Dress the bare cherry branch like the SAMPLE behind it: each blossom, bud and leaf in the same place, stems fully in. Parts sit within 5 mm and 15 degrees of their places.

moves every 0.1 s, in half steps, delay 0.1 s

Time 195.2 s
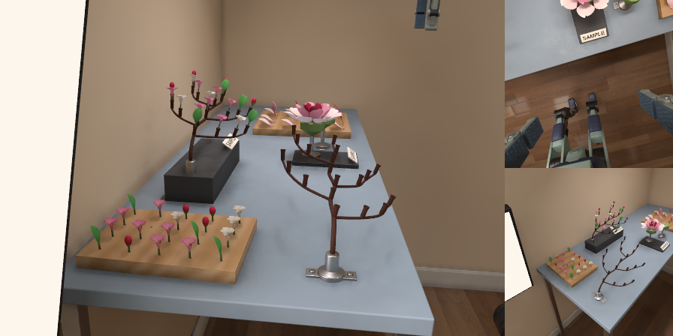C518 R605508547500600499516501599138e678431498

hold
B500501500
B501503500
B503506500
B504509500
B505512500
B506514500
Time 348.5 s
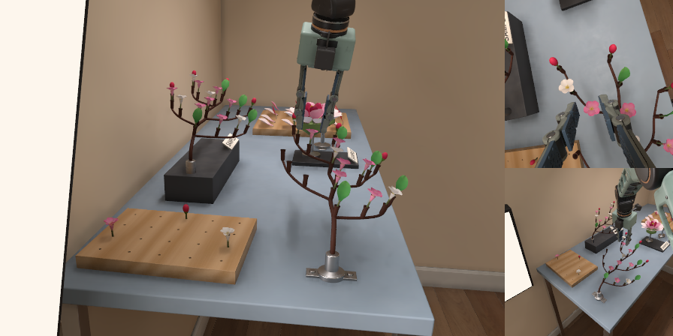C518 R531546481493595530599511489035e582444393

R463444489499470496500
R447456482500464494500
R439470479500462494500
R433482477499462496500
R429496478499462496500
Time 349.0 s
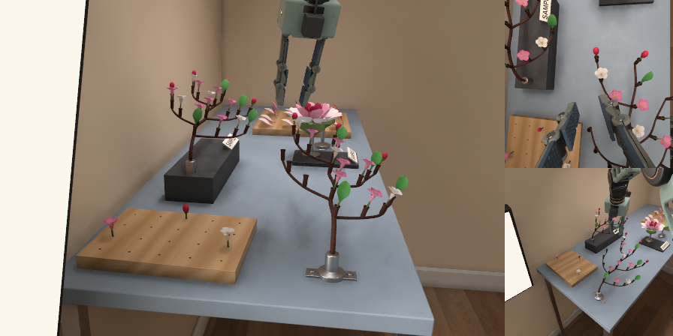C518 R517535476488596526597506522035e582445394

R430508480500462497500
R432518478500464497500
R436526480499464496500
R436534480499462496500
R438538481500462497500
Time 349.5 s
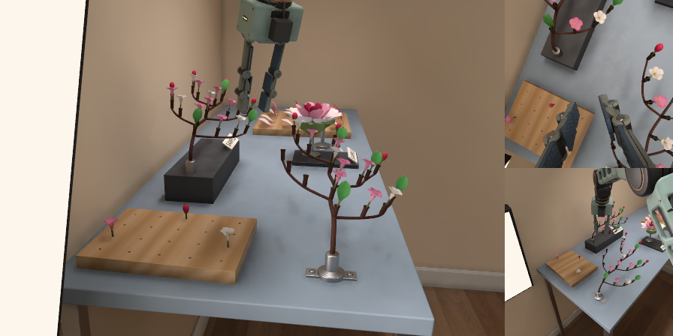C518 R499541470484597520584503554035e574452399

R442540479500464497500
R443544478500462497500
R446548481499462496500
R449550481499462496500
R452552481500464497500
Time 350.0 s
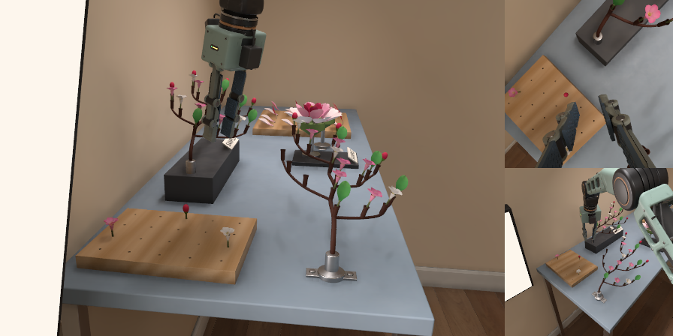C518 R484553465482598513560500580035e565464405

R453554479500462497500
R456556479500462497500
R462562482499464496500
R467564485499464496500
R474564486500468497500
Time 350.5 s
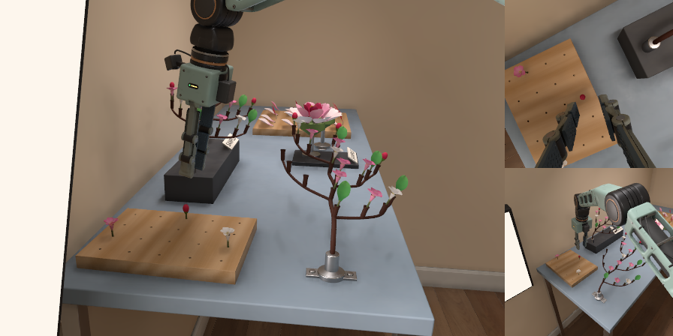C518 R472569460483598505528500596035e557479411

R482558490501480499500
R490542496500490500500
R496518499
R500502500
hold
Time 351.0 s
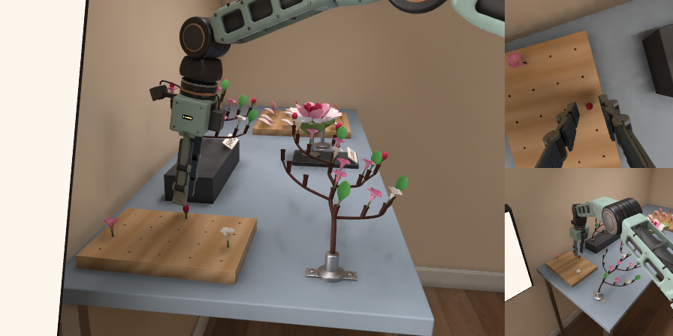C518 R470578458483599504518499598035e555486413

hold
R500508500
R503518500
R503526500
R500528500
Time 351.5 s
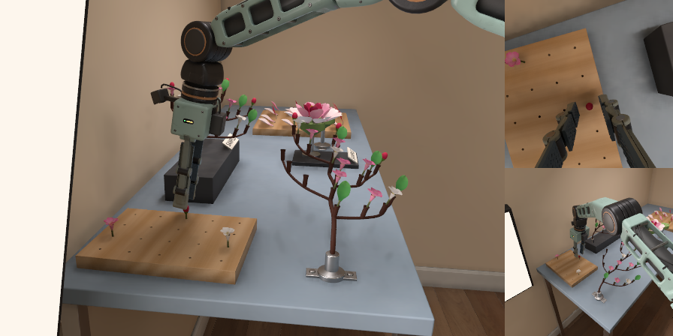C518 R470581458483598504519499598035e554486413

R500524500
R500518500
hold
R500502500
hold
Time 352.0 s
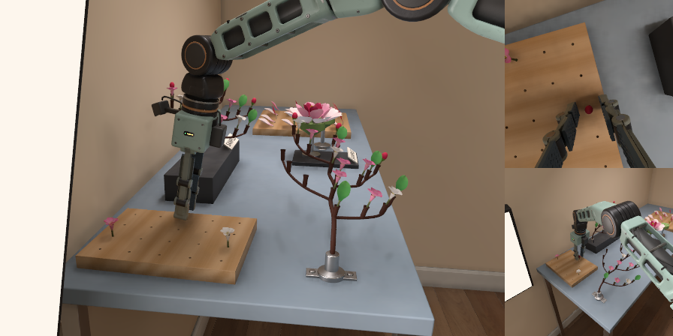C518 R470585458483598504519499598035e554488413

hold
R500500500500498500475
hold
R500500500500500500500
hold
hold
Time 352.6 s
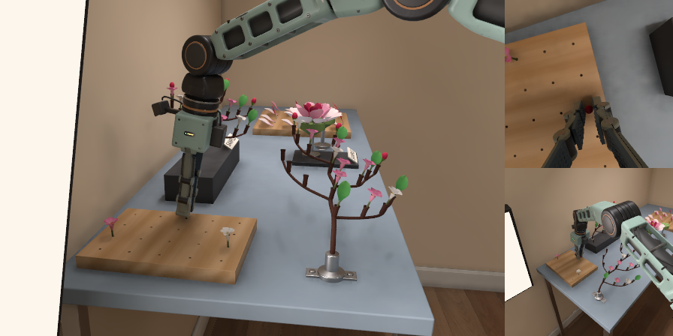C518 R470585458483598504518499598011e554488413

hold
R500496500
R500480500
R500460500500502500500
R503442500500508500500
R506434500499518499500
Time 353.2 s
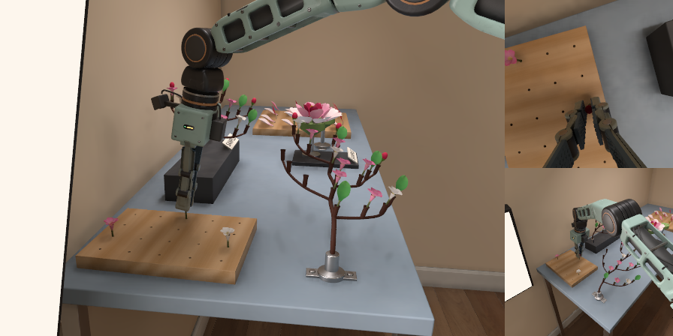C518 R470579458483598504519499598011e555484412

R507434501497526497500
R510440501496532496500
R516442504496536496500
R521444504496536499500
R524446507496536499500
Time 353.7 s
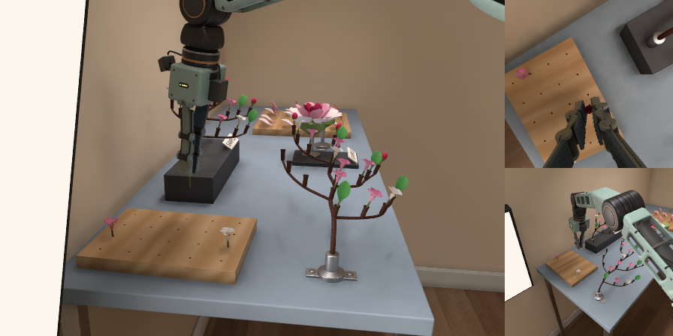C518 R474561459487599505549502587011e557478409

R527448507496538496500
R531450508496536496500
R534452508496536496500
R540452508496536496500
R540458508497536497500
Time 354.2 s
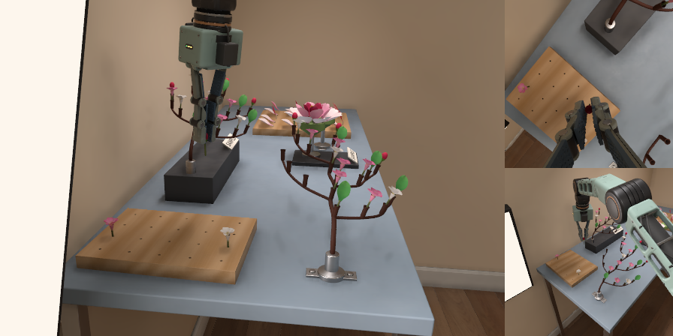C518 R482548461492599506574503567011e561470408

R543460511497536497500
R544462509496536496500
R548464511496536496500
R552470509496536496500
R555478509497536497500
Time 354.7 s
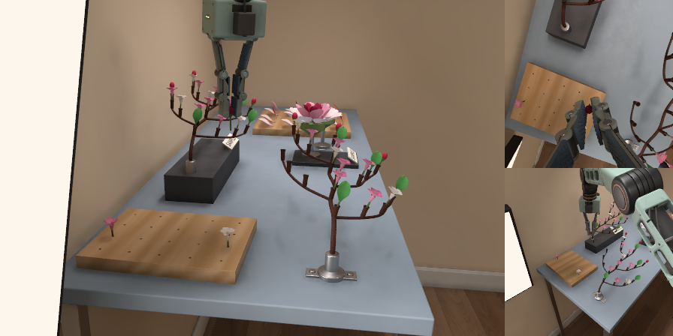C518 R496537464497600504594502535011e567462406

R555488509496536499500
R557502508494536497500e515476487
R557516508496536496500e511482489
R550530504496536496500
R544538504496534496500
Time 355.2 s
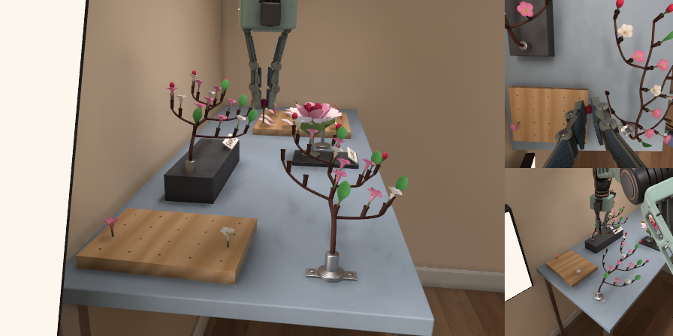C518 R509538466500600501600500505011e572455403

R534542502497526497500
R525542500499516499500
R513524498499508499500
R504508499
R500500500501500499500
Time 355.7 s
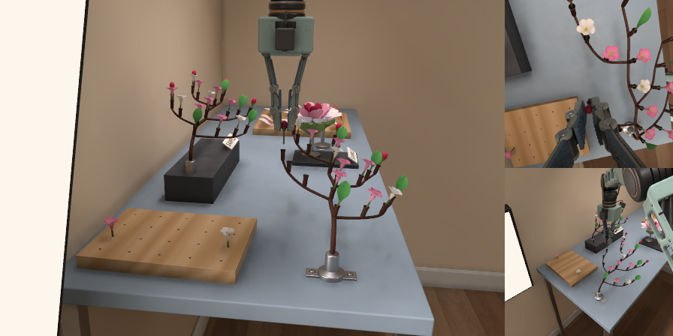C518 R516546466501600499599499487011e572455403

hold
R500500500
R497508500
R496514499
R497520497
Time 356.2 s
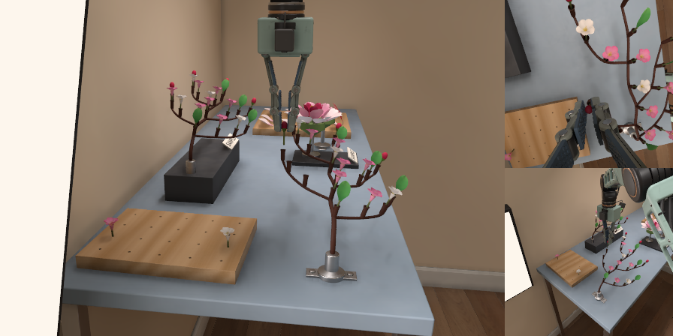C518 R516548466502600499599498487011e572455403

R500524497
R500524497
R500520497
R499512499
hold
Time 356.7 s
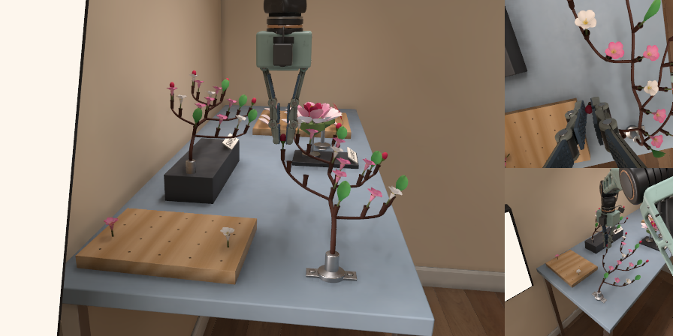C518 R516553465502600500599498487011e571456403

hold
R500504500500500500524
hold
hold
hold
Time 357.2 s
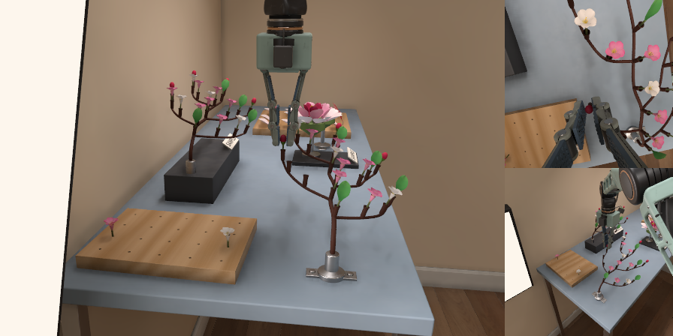C518 R516554465502600500599498487023e571456403

hold
hold
R500488500
R500468503
R492446503501494501500
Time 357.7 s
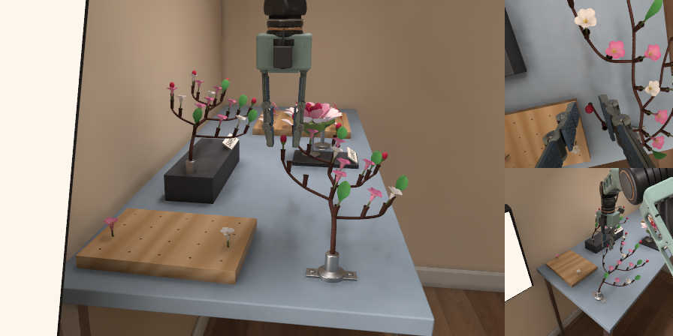C518 R516552465502600500599498487035e571456403

R477428500504482504500
R462428491506472506500
R445440482509468506500
R433462477509466506500
R425476474510464507500
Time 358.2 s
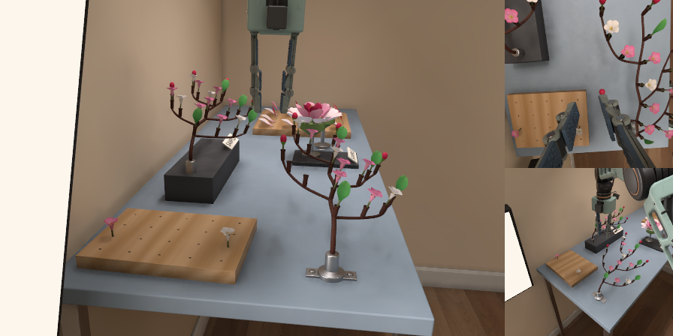C518 R504534462496600505599503512035e572454400

R423488475510464507500
R422498474510464507500
R419510471509464508500
R423518473509466508500
R425524474510464507500
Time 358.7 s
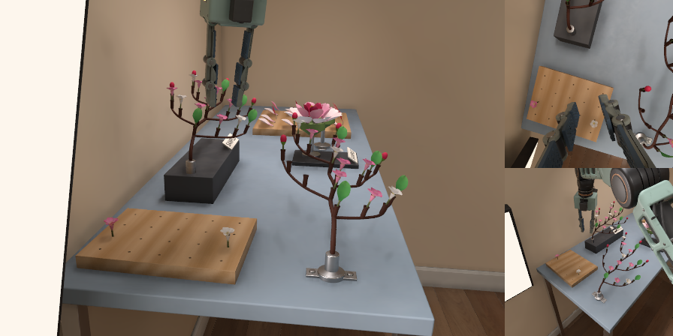C518 R483534455487598511589507545035e566460399

R425530474510464507500
R429534475509466508500
R432538475509464508500
R432544475510464510500
R435548475509464508500
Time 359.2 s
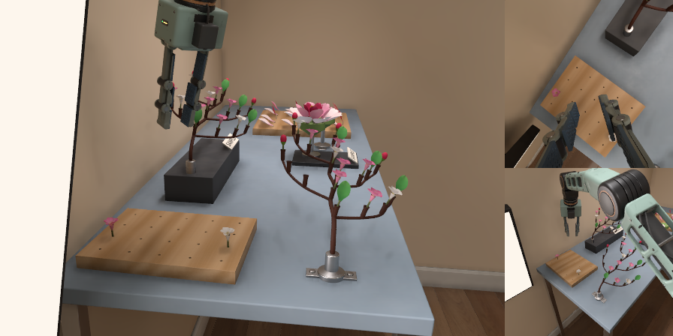C518 R463544448476596513568507573035e558469399

R436550477509464508500
R442552479509466508500
R446556478510466507500
R447558479511464508500
R452568481509464508500
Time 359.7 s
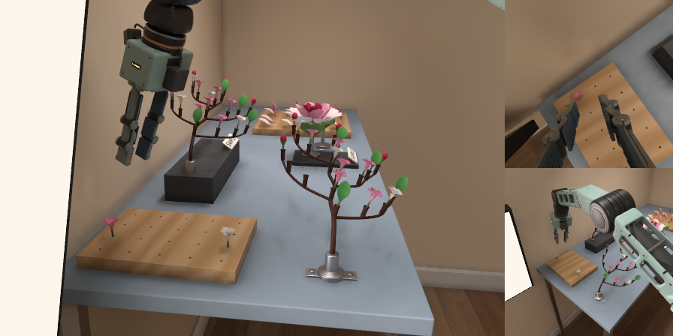C518 R449558442467594512543504590035e552481400

R462572485509466508500
R472572489507470507500
R484562493504482504500
R494544497503492503500
R499520499
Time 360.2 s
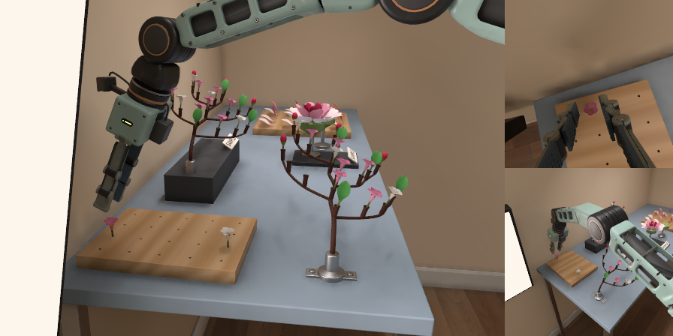C518 R441576439459591509519499598035e549490402

R500502500
R500498500
hold
R500504500
R500512503
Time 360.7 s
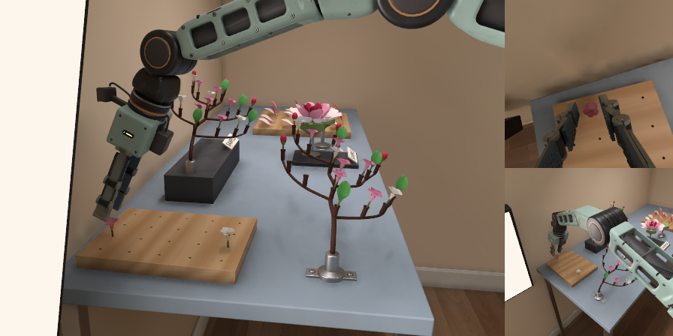C518 R441577439459591509518499598035e549490402

R500522503
R499528501
R500528500
R500522500
R500514500
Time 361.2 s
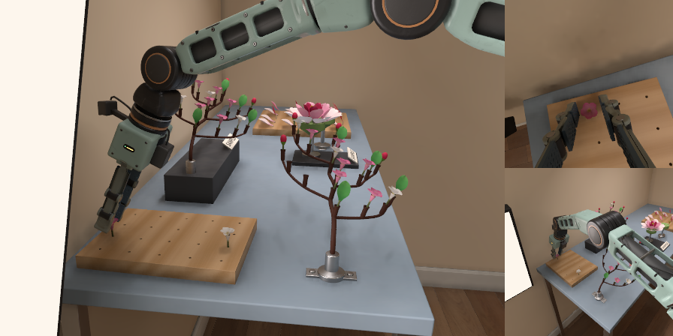C518 R441584439459591509519499598035e548494403

hold
hold
hold
R500500500500500500488
hold
hold
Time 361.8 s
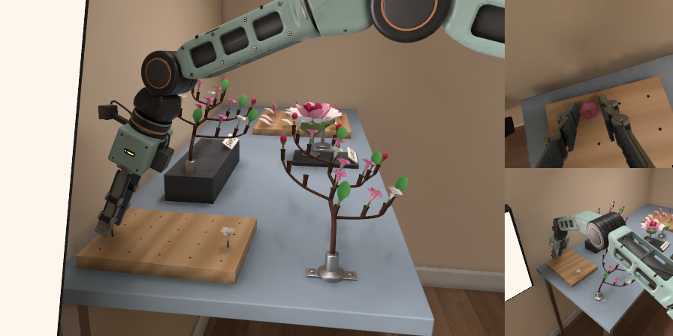C518 R441585439459591509519499598025e548494403

hold
R500488500
R500470500
R506448500500504500500
R514430500497510500500
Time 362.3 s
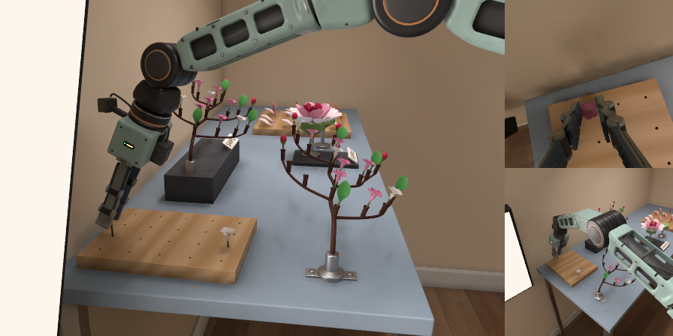C518 R441579440459591509520499598024e549490402

R525420503497520500500
R535422504496530499500
R544426504496536499500
R552430506497538497500
R557436508497536497500
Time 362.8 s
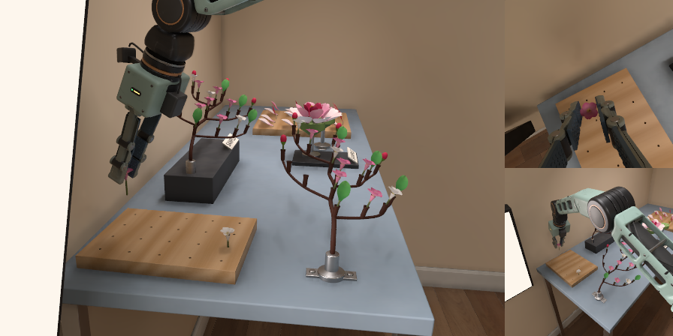C518 R451558441463591517545502589024e556472395

R561438509494538497500
R564444512494538497500e529452464
R567446515497538497500
R567452515497536497500
R571454516496538496500
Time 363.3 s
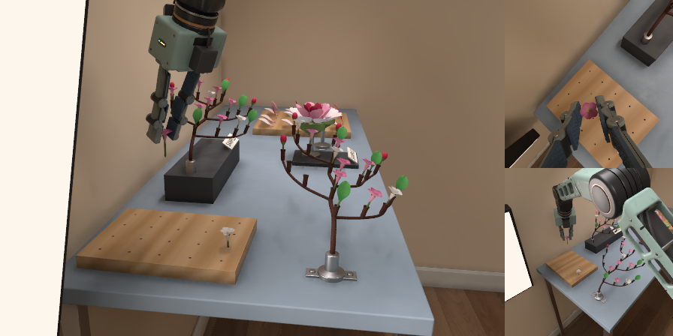C518 R469543444471592526573504568024e565458386

R572460518494538497500
R574464519497538497500
R578468520497538497500
R579474519496538499500
R581484517494536497500
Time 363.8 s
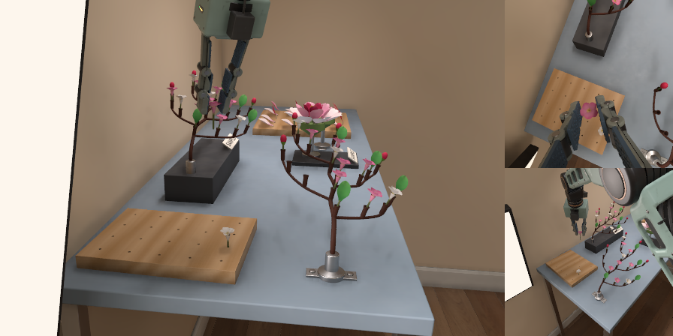C518 R489533449482594530593506537024e574448381

R584492517496536496500
R582502516497536497500
R581514512497538497500
R574532510496538496500
R564552506494538497500
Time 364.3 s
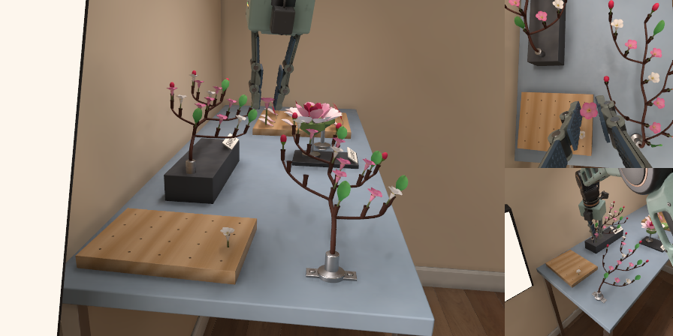C518 R513537453496595530600504499024e581443378

R547560504496530499500
R527558498499518499500
R511542497500508497500
R503522497
R500504500500502500500
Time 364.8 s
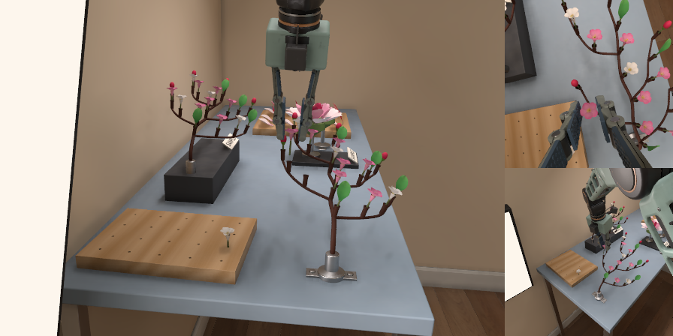C518 R519548453501596529599503487024e578445378

hold
hold
R497508500
R497514500
R499520499
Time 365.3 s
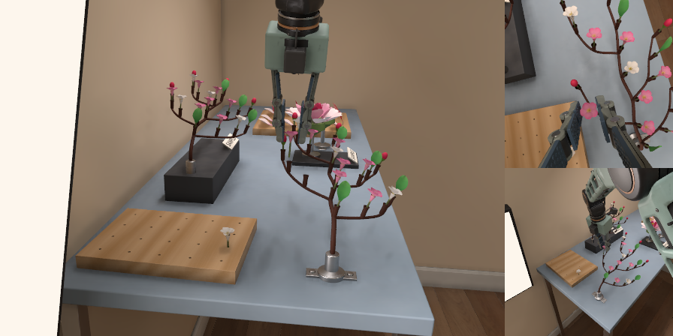C518 R518549453501596529599503486024e577446378

R500522497
R500524497
R499520499
R500512500
hold
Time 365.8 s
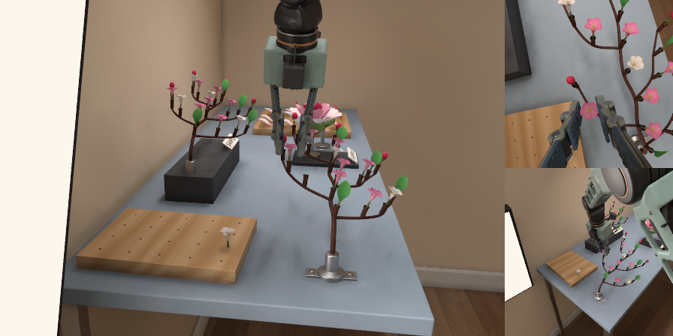C518 R518554452501596529599503486024e575447378

hold
R500504500500500500510
hold
hold
hold
R501490501
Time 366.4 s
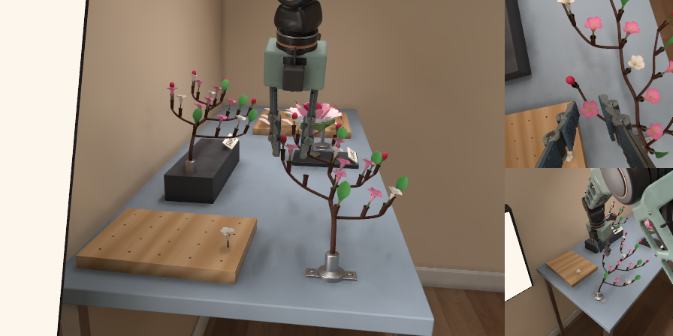C518 R518555452501596529599503486035e575448378

R501474501
R497460497499492499500
R489454489497482497500
R480454483497474497500
R476462476496470496500
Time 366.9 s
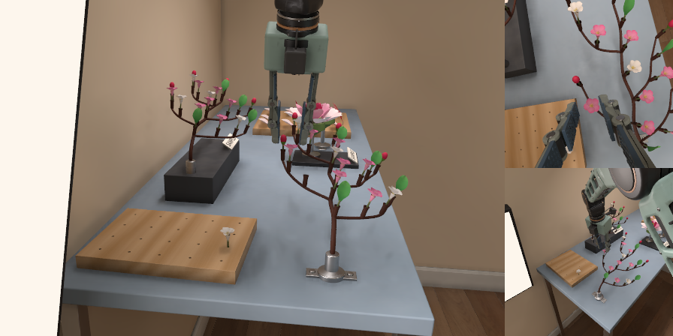C518 R516545450499596528600502498035e580444378

R471470472494466494500
R469482469494464494500
R464494468494464494500
R466504466494464494500
R466514469494464494500
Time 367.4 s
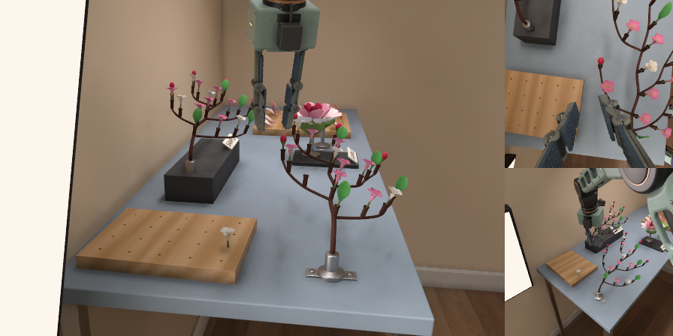C518 R508540443496597523596498528035e580444380

R467520471494464494500
R467526471494464494500
R469528475494464494500
R471532478494464494500
R471536481494466494500
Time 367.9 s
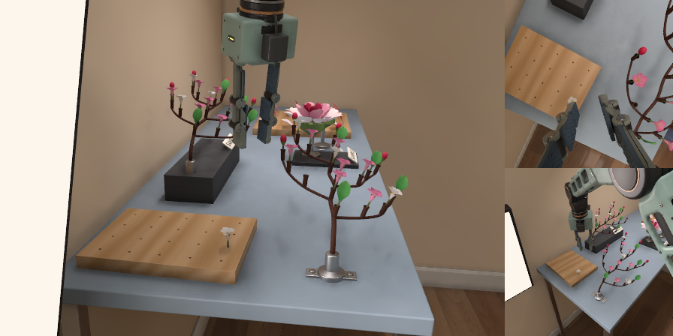C518 R500546435495599516581495559035e574448383

R474540483493466496500
R477542486494464497500
R482542490496464496500
R484546490494464494500
R486548495494466494500
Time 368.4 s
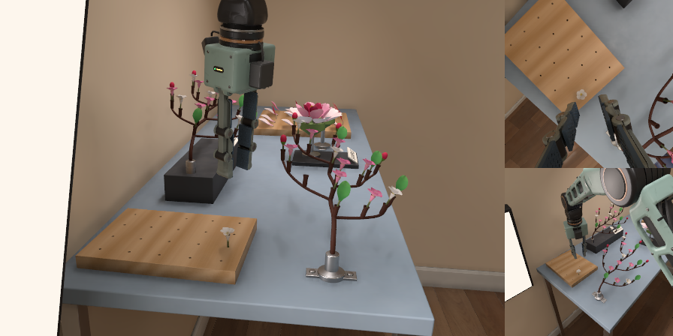C518 R493559431496600508553495584035e568455388

R490548496493466496500
R493548496493464496500
R493548499496464496500
R496548499496470496500
R499546499497478497500
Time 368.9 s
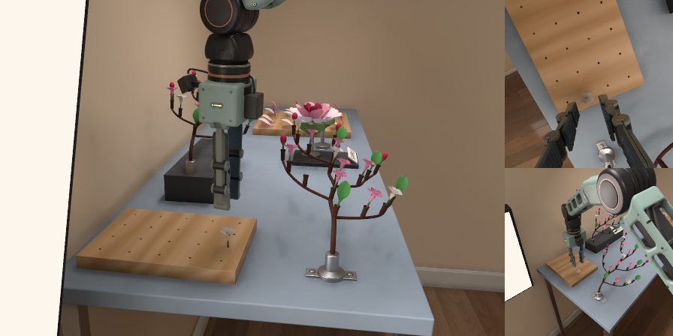C518 R491571430499600502526498597035e562463395

R500536500499486499500
hold
hold
hold
R500500500
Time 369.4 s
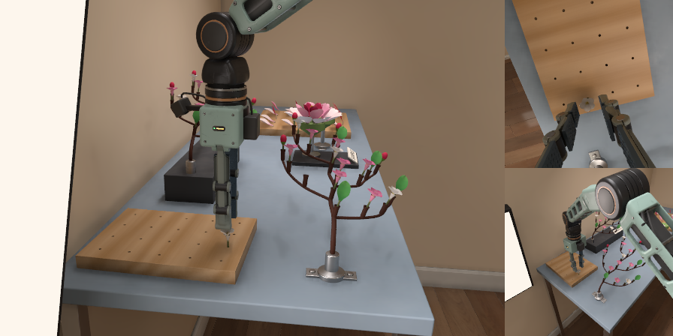C518 R491577430500600501518499598035e561465396

R499506499
R500514497
R501522496
R500526497
R499526499
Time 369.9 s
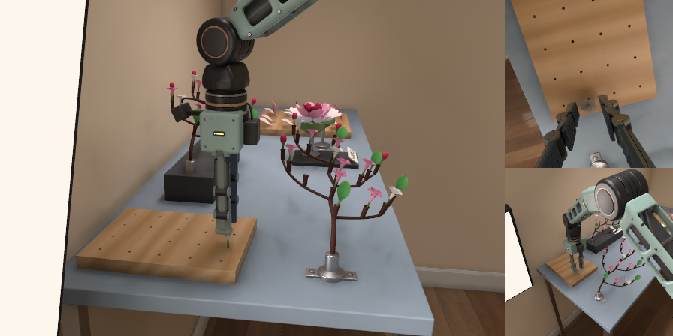C518 R491580429500600501518499598035e560467396

R500522500
R501514501
hold
hold
hold
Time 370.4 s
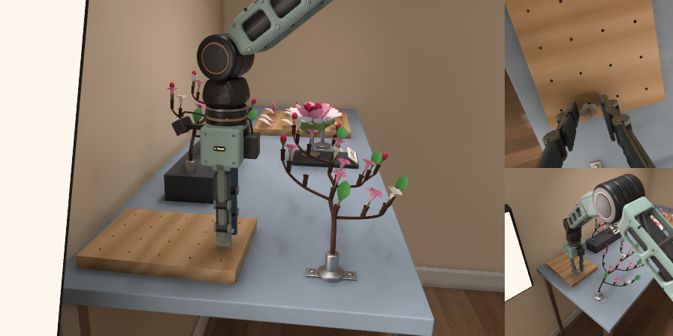C518 R491584429500600501518499598035e559468397

R500500500500500500488
hold
hold
hold
R500490500
R500470500
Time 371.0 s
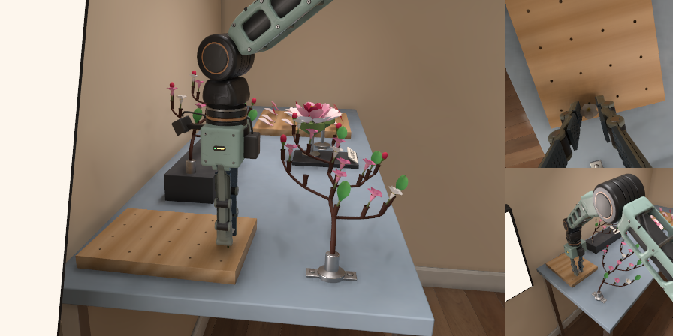C518 R491584429500600501518499598024e559468397

R500452500500506500500
R503440500497514500500
R503436500496522501500
R506440503496530501500e515476487
R507444501496534501500
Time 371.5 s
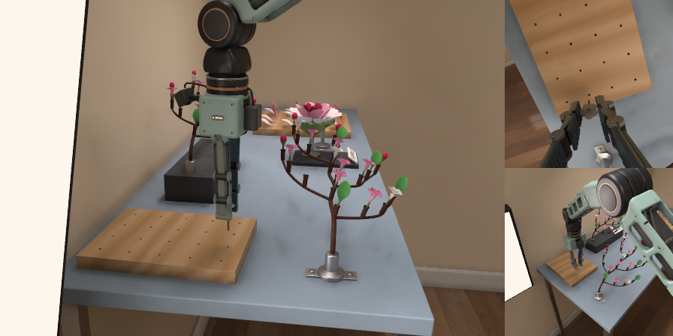C518 R491570430499600499530501595024e563461394

R510446501496536501500
R514446505496536501500
R518448507496536501500
R521448507494538500500
R526450508494536500500
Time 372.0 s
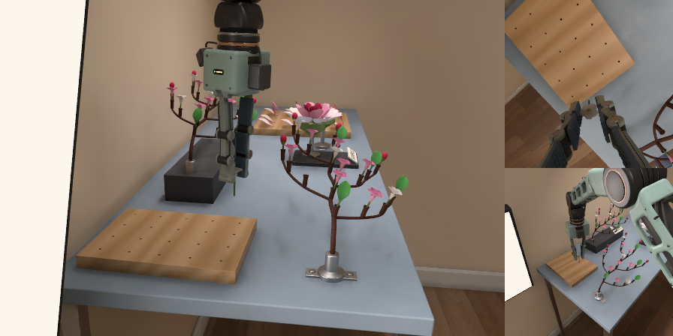C518 R495555431497600496561505579024e570454392

R528454511496536501500
R533456512496536501500
R537460514496536501500
R541464515496536499500
R545470516494536500500
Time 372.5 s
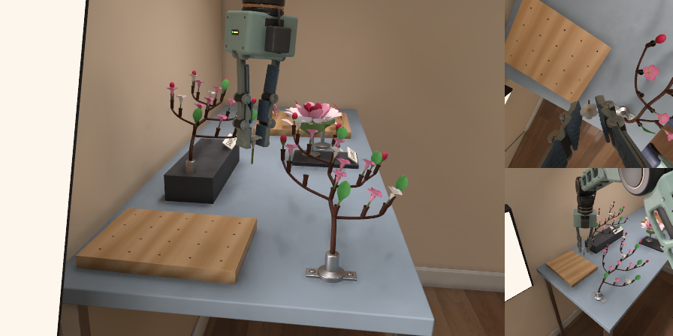C518 R504543434493600494584509554024e579446391

R545476516496536501500
R550482521496536501500
R551488519496536501500
R551500519496536499500
R550512521496536499500
